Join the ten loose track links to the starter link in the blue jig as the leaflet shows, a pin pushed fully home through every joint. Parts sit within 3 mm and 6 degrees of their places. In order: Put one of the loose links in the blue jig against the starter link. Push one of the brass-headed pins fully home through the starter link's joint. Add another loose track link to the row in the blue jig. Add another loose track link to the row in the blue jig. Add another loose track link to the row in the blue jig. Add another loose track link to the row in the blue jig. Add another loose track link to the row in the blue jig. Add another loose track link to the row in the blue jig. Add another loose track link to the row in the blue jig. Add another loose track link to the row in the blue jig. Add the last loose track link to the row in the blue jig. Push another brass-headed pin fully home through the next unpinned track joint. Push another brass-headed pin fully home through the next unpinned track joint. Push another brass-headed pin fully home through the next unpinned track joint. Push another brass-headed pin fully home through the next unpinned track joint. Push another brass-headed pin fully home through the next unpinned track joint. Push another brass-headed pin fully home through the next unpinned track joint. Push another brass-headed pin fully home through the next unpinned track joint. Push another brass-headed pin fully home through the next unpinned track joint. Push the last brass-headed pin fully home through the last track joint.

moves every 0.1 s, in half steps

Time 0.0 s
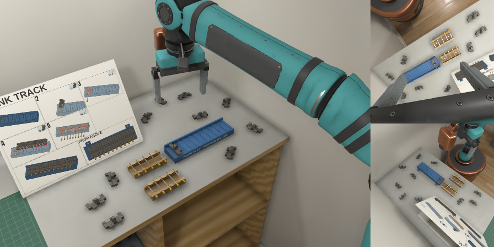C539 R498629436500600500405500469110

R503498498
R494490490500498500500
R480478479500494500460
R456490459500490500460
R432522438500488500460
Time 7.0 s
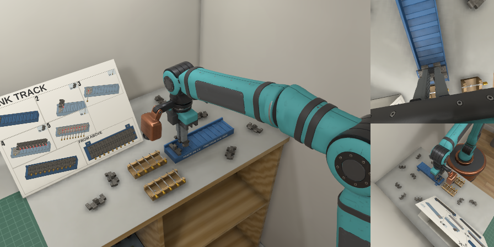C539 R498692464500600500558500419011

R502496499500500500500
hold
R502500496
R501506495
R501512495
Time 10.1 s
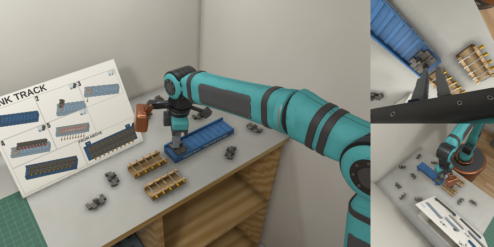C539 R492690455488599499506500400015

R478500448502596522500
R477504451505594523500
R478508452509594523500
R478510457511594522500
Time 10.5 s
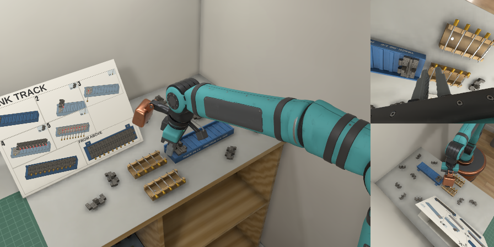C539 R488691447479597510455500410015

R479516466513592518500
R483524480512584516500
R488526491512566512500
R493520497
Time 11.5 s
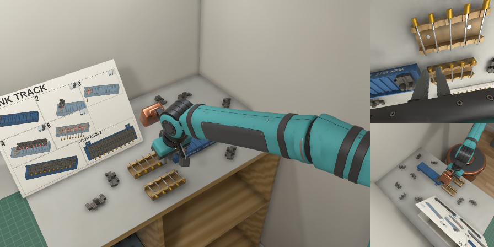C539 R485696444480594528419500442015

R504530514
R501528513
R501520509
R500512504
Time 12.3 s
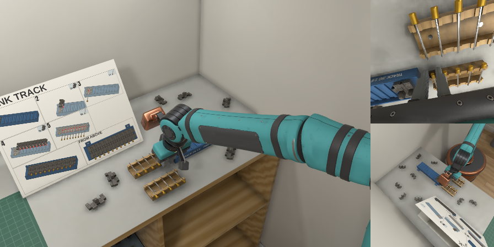C539 R485702446481594528418500443015

hold
hold
hold
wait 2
R511470495
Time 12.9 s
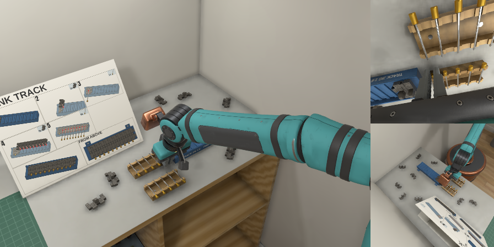C539 R485702446481594528418500443007

R528444488
R568432470
R606444452
R631476446
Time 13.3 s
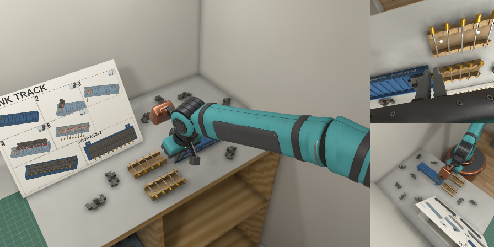C539 R496693442480594528418500443007

R631506453
R591534480
R547546504
R513540513
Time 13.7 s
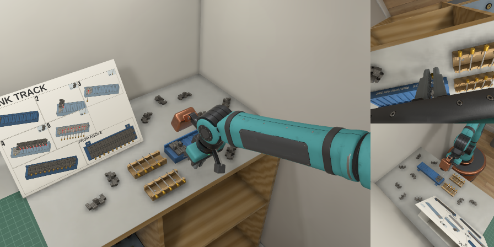C539 R509698439480594528418500443007

hold
R499506503
hold
hold
R502498499500498500500
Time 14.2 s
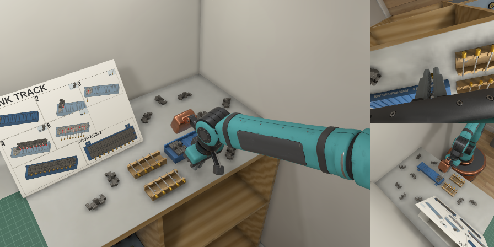C539 R509700440481594528418500443007

hold
hold
hold
R498498501
R496498505
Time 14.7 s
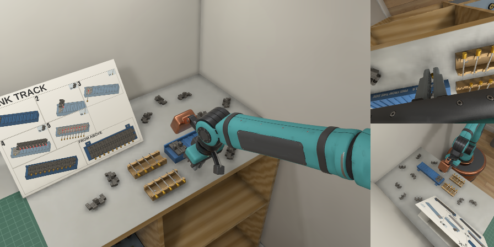C539 R509700440481594528418500442007

R494498509
R491498512
R486498520
R480498529
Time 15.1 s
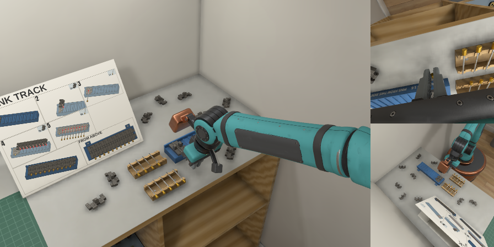C539 R508700442481594528418500442007

R475496536
R471496541
R473496540
R475496539
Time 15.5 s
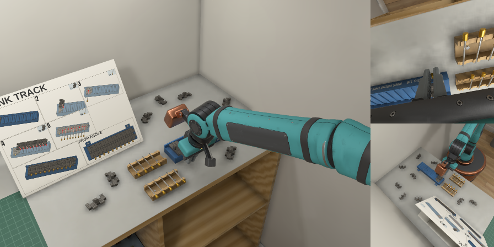C539 R503700448481594527418500442007

R479496531
R484498524
R491498515
hold
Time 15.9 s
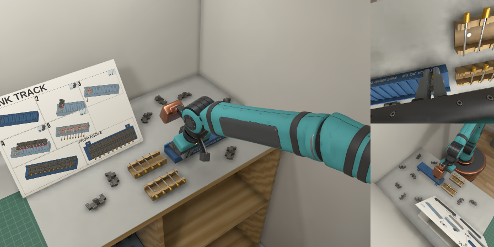C539 R500700452481594528418500442007

hold
hold
R500498500501500502510
R500498500501500502506
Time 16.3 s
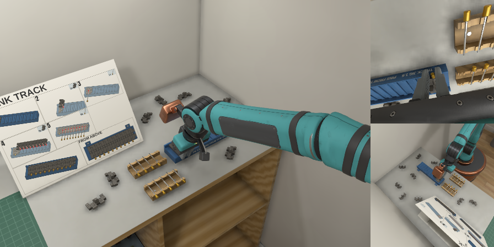C539 R500700453481594527418500442017

R500498500
hold
R503480493500500500500
R506454482499500498500
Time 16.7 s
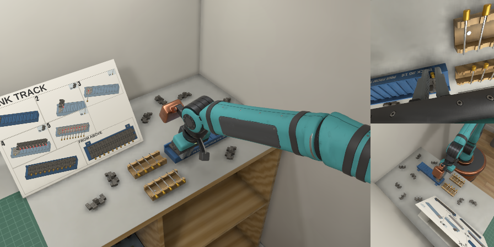C539 R500699453480594527418500442013

R489428462495498496515
R455414438491496494500
R416422420488494491500
R386438413487492489500
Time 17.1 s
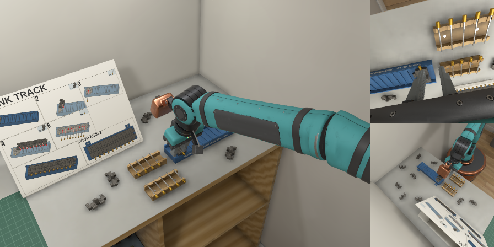C539 R493687443483596523420500441028

R369456411484492489500
R360468412484490489500
R354480414484492489500
R352486415484492489500
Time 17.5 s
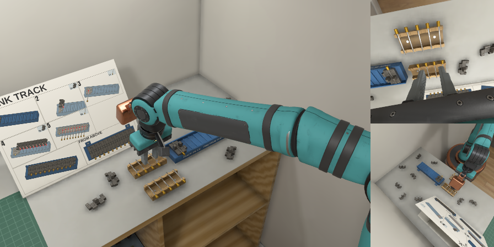C539 R471682430489598515422501437028

R350494416484492489500
R350500416484492489500
R356514417484492489500
R363532422484492489500
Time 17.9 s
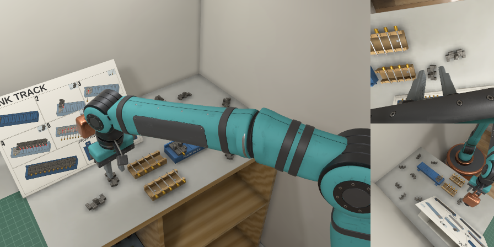C539 R448683417495600507425501434028

R389550437485492491500
R424562455489494493500
R459556476492496495500
R486536488
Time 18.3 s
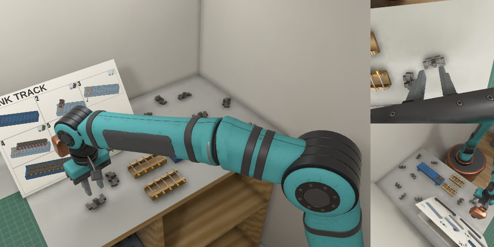C539 R436692410500600501427501431028

hold
hold
hold
hold
R500516500500500500496
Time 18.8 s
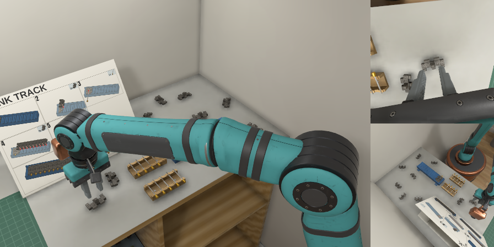C539 R435693410500600500428500431028

R499534498
R499548498
R500546500
R502536499
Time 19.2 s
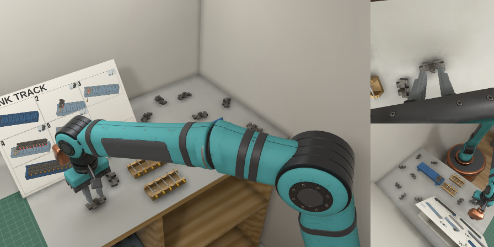C539 R435700410500600500428500431024

R502524499
R502512499
hold
hold
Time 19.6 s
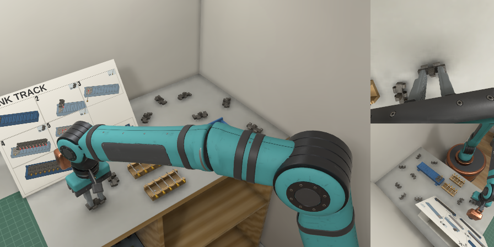C539 R435703410500600500428500431024

R503496498500500500476
hold
hold
hold
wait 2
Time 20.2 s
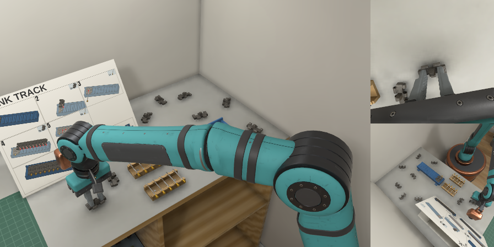C539 R435703410500600500428500431011

hold
hold
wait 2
R508470505500490500500
R520442514500480500500
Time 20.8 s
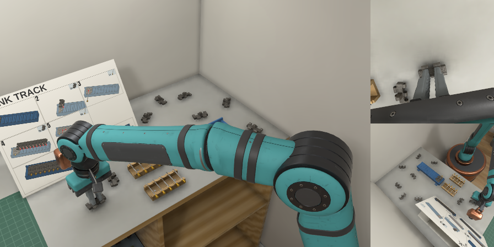C539 R435702410501600500429500429011

R548418536500462500500
R577414561498450501500
R602426583500440500500
R617440595500436500500
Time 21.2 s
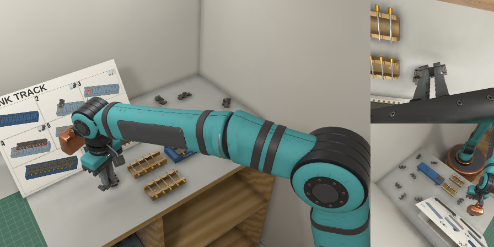C539 R446689420500600500450500413011

R623456598500434500500
R627464601500432500500
R627472601502432499500
R628476602502432499500
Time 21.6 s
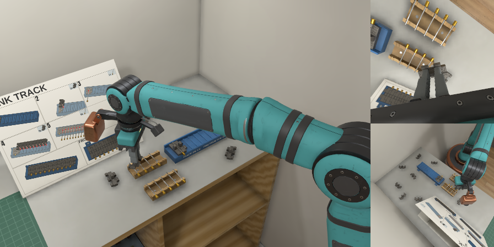C539 R466684436500600500485500401011

R628480602502432499500
R629486604502434499500
R629492604502434499500
R628500602502434499500
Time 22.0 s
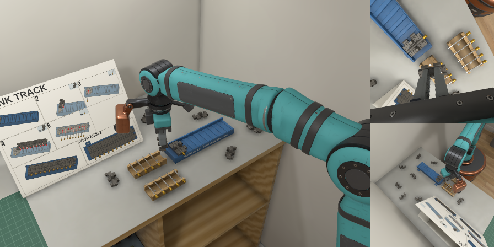C539 R485682452499600500521500402011

R622520597502434499500
R610538588502438499500
R581556563501448497500
R549560538501462497500
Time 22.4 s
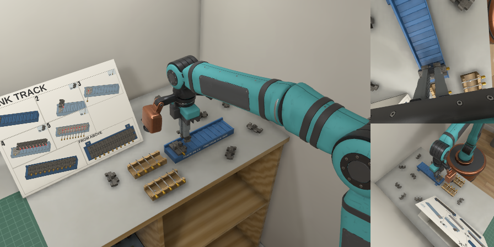C539 R501688466500600500552500414011

R522546517499478498500
R508524505500490500500
R503506501
hold
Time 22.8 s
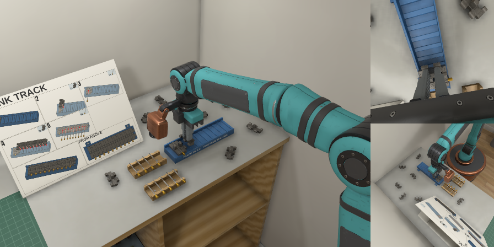C539 R503693467500600500557500418011

hold
R502506499
R503512498
R503516498
R501514497
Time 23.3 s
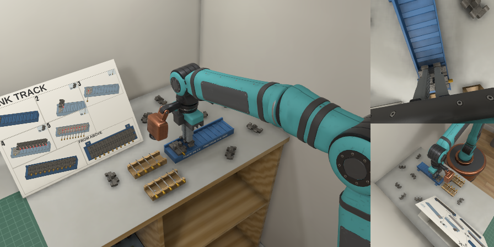C539 R503695467500600500557500418011

R497508495
R493504493
R492500491
R492500491
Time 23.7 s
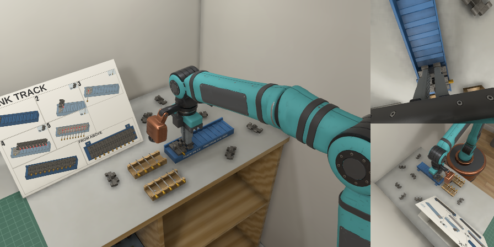C539 R502697466500600500557500418011

R494502494
R498504497
hold
hold
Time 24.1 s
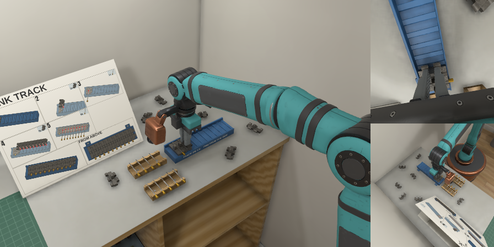C539 R501698465500600500557500418011

hold
R502498499500500500511
hold
hold
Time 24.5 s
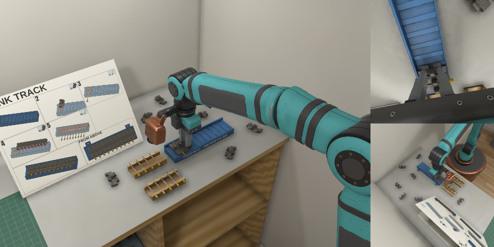C539 R501698466500600500557500418022

hold
R502492499
R503466501
R503434512500500500506
R502412550
